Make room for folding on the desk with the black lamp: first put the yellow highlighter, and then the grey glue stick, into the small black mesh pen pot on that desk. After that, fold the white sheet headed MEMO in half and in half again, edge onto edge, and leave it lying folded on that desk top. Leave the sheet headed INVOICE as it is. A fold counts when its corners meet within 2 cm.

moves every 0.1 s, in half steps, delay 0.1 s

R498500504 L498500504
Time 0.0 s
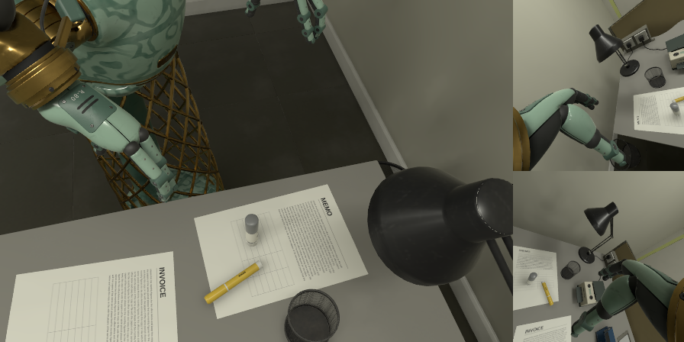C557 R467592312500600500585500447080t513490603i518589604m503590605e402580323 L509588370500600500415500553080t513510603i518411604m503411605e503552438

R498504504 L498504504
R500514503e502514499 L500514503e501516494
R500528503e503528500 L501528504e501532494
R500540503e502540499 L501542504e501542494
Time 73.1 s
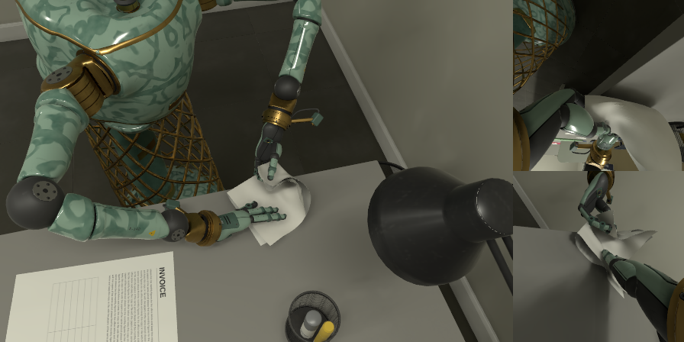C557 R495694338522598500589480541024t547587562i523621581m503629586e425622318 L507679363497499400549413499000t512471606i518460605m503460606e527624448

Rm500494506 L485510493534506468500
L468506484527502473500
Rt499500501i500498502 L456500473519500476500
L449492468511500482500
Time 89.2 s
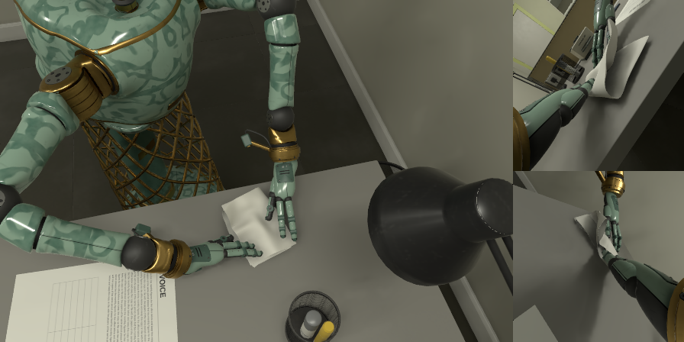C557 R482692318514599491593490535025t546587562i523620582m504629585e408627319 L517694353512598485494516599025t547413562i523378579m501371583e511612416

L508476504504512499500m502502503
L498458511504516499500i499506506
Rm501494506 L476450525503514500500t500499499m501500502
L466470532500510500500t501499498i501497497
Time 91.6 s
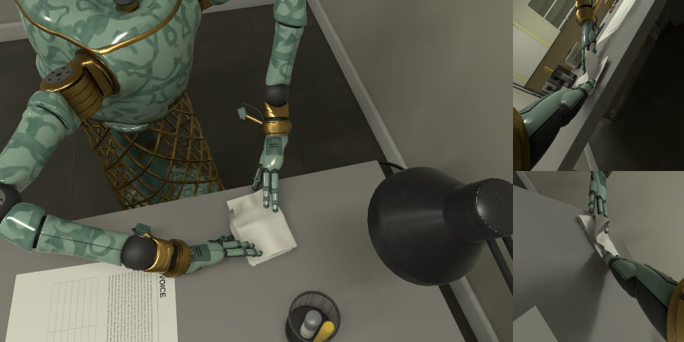C557 R482692318514599491593490535024t546587562i523620582m503629585e407627319 L511694370510598483507516598030t547413563i523375575m504366579e516607425

L498474501i500507508m500508510
Ri499498503 L485458511i499507507m499508509
L463452527i499503503m499506506
L459472535i500499499m499500500
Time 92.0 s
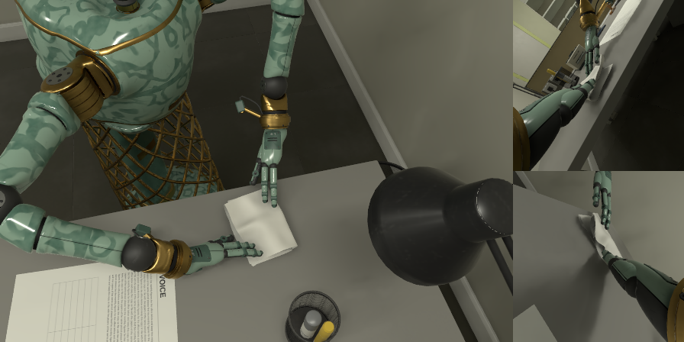C557 R482692318514599491593490536025t546587562i523621582m504629585e407627319 L509687371510598485506515599022t547413563i522382583m504374589e514602427

Ri499499501 L472508530i500497498m500497497
L493532520i500499499m500496496
L508536514i500499500
L514532512
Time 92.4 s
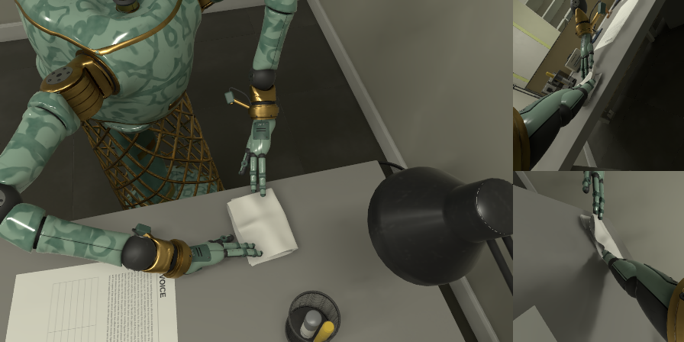C557 R482692318514599491593490535025t546587562i523620582m503629585e407627319 L504689377510598485506514599024t547413563i522380582m503371586e512599426

Rm502493508 L514530509
Ri499500500 L512524506i500500499
L506514505i500499499m500504505
Ri499500499 Li500501501m500506507
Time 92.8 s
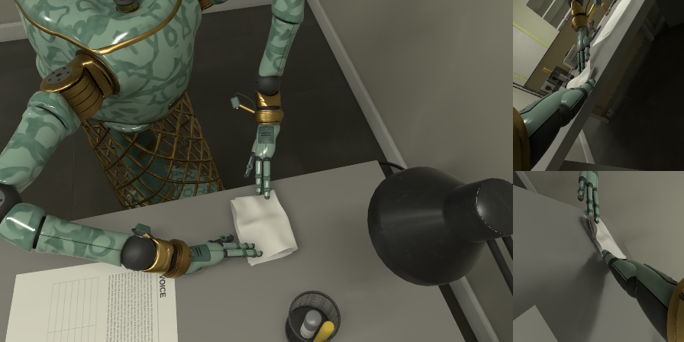C557 R482692318514599491593490535025t546587562i522620582m503629586e407627319 L507694378510598484507515599028t547413563i522378580m504367580e516605427

Ri500500499 Li500501500m499507508
Ri500500498 Lm499508509
Ri500500498m502492508 L501496502m499508509
Ri500500498 L501472502i500502501m499509510
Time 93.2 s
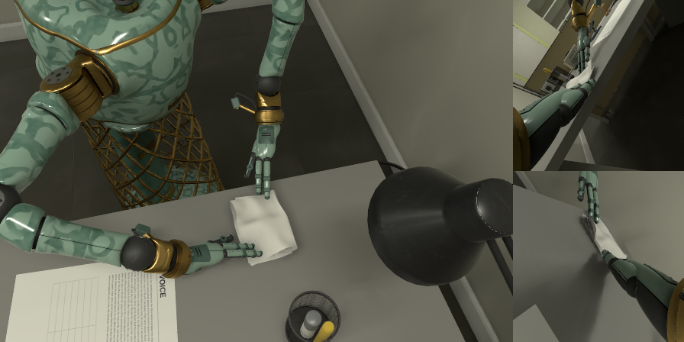C557 R482692318514599491593490535025t546587562i522621582m503629585e407627319 L507694378510598484507516599027t547413563i523378579m504368581e516606427

Ri500501497 L508456494503504500500i500501502m499509510
Ri500501496m502492508 L525456477503516500500i500501502
Ri500502494 L540464460501528502500i500500501
Ri500502496 L552474452500534500500m500496496
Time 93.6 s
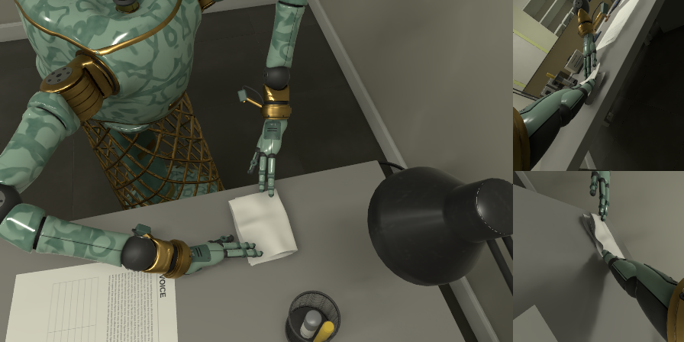C557 R482693318514599491593490535025t546587562i523621580m504629585e407627319 L510686374508598485515514598022t547413563i523380582m503377591e516601432

Ri500499502m502491508 L557482456499532498500m500494494
L548488467499524498500
Ri500498503 L530492480500516500500
Ri500499502
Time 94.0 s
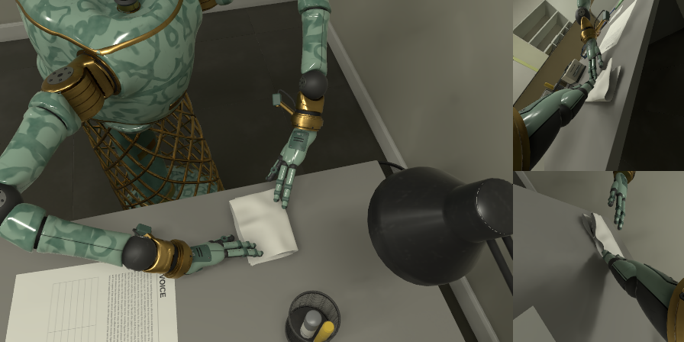C557 R482693318514599491593490535025t546587562i523621580m504629585e407627319 L521682365505598483535514593024t547413563i523380581m503372586e525616441

hold
Rm502491509 L497500502
hold
L498506501
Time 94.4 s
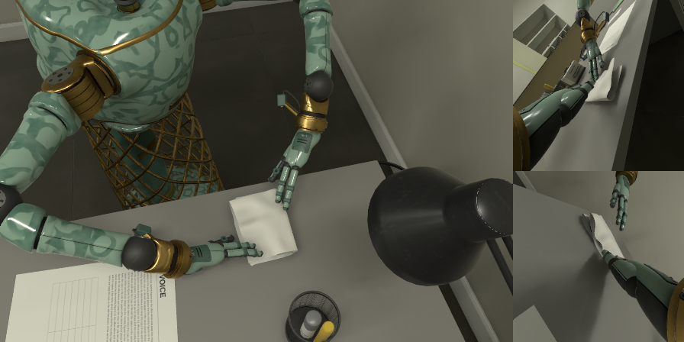C557 R482693318514599491593490535025t546587562i523621581m504629585e407627319 L522682364505598483537514592025t547413563i523380581m503371586e526619441

Rm502491510 L496522501500494500500
L494534502500492500500
Ri500499501 L498536504500494500500
Ri500498501 L505532504500496500500
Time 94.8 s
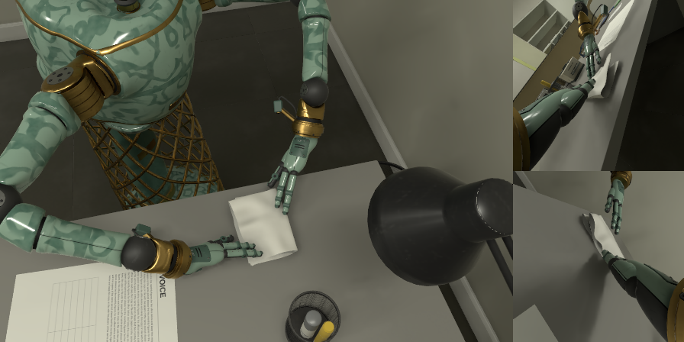C557 R482692318514599491593490535025t546587562i523621581m504629585e407627319 L521687364505598483534514593025t547413563i523380581m503371586e526620440

L508528504
Rm501490510 L508526504
Ri500499501 L505526504
L502524503
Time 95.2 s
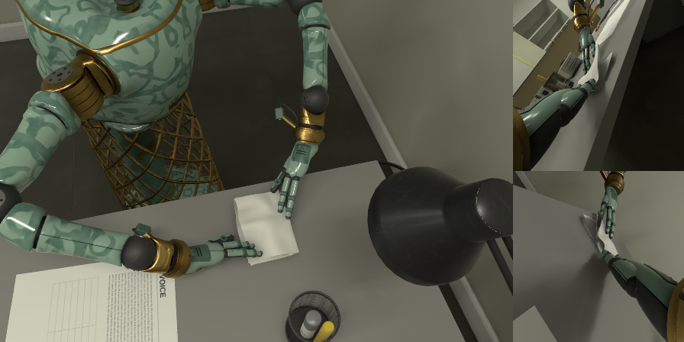C557 R482692318514599491593490535024t546587562i523620581m504629586e407627319 L523693365505598483532515593026t547413562i522378579m504370584e526625440

hold
Ri500499502 Li500504505m500503504
Li500505506m500504505
Li500505507m500505506
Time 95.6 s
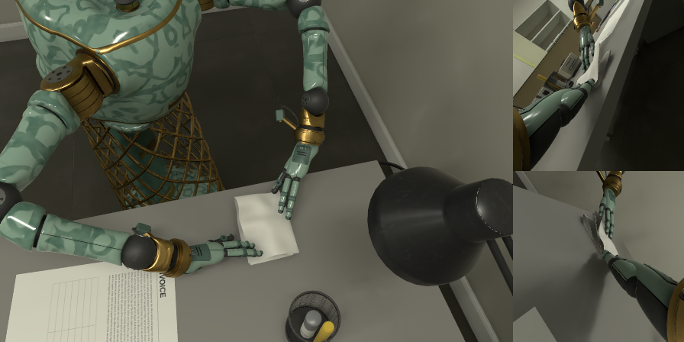C557 R482692318514599491593490535024t546587562i522620581m503629586e407627319 L523694365505598481532516593027t546412562i522376577m504369582e526628440

Ri500499501 Li500506507
Rm502490509 Lt501501501i500507508m500505506
Li501506507m500506506
Ri499500501 L497492502t501501501i501507508
L494470505t501501501
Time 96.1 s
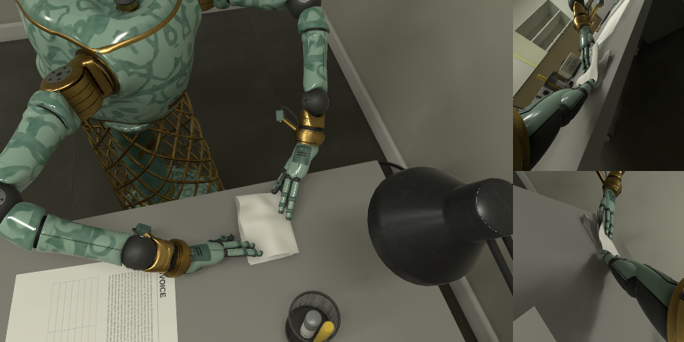C557 R482692318514599491593490535024t546587562i523620581m503629586e407627319 L523694365505598481532517593026t546412562i522378579m504370584e526628440

L488464521i501506506m500504504
L483468542m500499500
L487486547i500499498m500497497
L493506538t499499499i499496496m500497497
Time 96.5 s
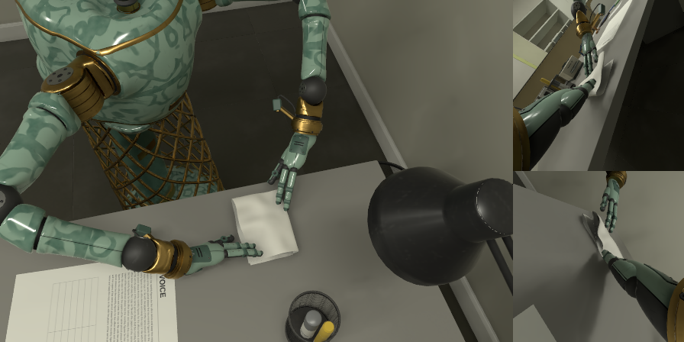C557 R482692318514599491593490535025t546587562i522621581m504629585e407627319 L521688369505598483532514594021t547413563i523384586m504375589e526619443

L499522523i499495495
Ri500499500 L505530511m500499499
L506532505
Ri500499500 L502530503
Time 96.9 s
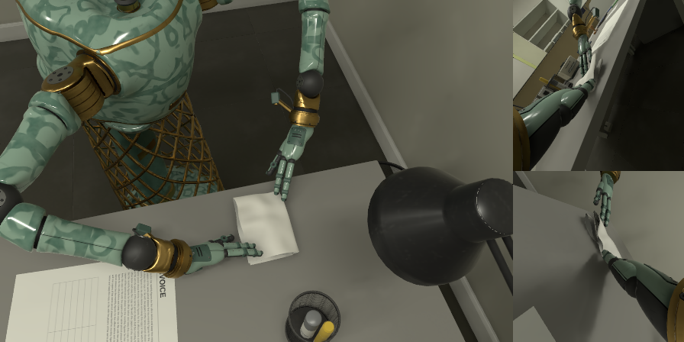C557 R482692318514599491593490535025t546587562i522621581m504629585e407627319 L521691374505598483532514594025t546412562i522379581m503371585e527620447

Ri500499500 L501522502
Ri500499500m502491509 L500510500502500499500i501502502
Ri500499499 Li501503504m500503504
Ri500499499m502492509 Li501504505m500504505
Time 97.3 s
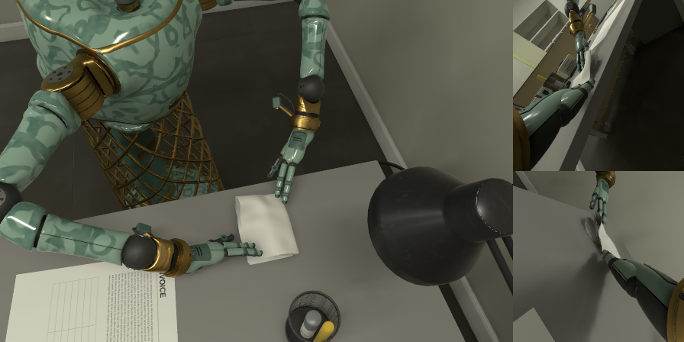C557 R482692319514599491593490535024t546587562i522620582m504628586e407627319 L522694375505598482532516593027t546412562i522377578m503369583e527624448

Ri500499499
Ri501499498 L500494503i501505506
Ri501500497m502492508 L501474504
Ri501501495m502493507 L499456496i501504505m501504504
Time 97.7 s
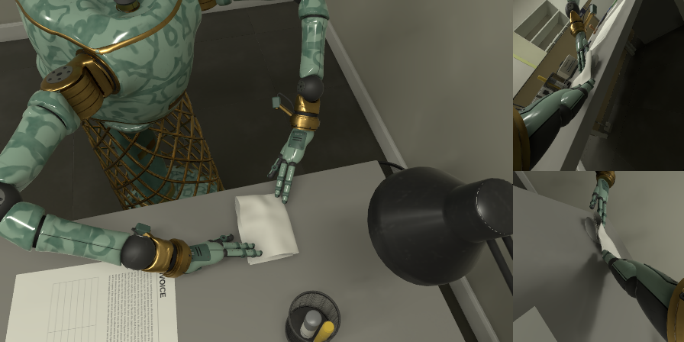C557 R482692318515599491593489535025t546587562i522621582m504629586e407627319 L522694375505598482532515593025t546412562i522379580m503370585e527623448

Ri500501498m501493507 L494446482m500501500
Ri500501501m501492508 L491452474i500499499m500499498
Rm501491509 L488466474i499498497
R498506501i500499503 L491482481m500498498
